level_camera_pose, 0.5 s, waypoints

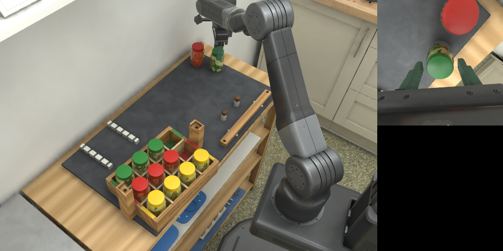R 144 952 1192, 0 100 0, -7 0 100, 64. Base. Camera 1056, 2 77 64, 100 -3 0
R536738548500600500493500600064 B500500500

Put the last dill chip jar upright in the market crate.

R536738548500600500493500600038
